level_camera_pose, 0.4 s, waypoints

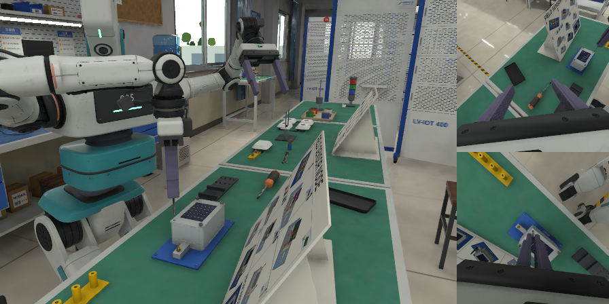R -118 291 667, 1 100 0, -19 0 98, 8. L 134 116 1057, 26 76 -59, -91 0 -41, 94. Base. Camera 427, 0 29 96, 100 -1 0
R471573417501600500481500598008 L533529514526576441409500459094 B500500500

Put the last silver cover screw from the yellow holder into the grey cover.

R471576417501600500482500598000
